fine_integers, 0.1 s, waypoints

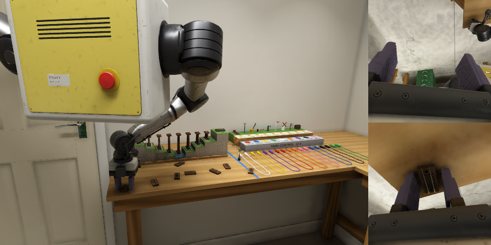R 204 60 18, 0 0 -100, 14 -99 0, 37. L 302 410 602, 0 0 -100, 0 -100 0, 94. Base. Camera -502 -285 444, 96 16 -24, 16 -99 0
20374,5961,1772,-31319,-2271,43,3736,30220,40956,60237,31414,-8,7,9400,0,0,0

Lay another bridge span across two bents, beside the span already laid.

20387,5973,1431,-31350,-2020,45,36,30221,40956,60234,31417,-2,10,9400,-4,-32,7
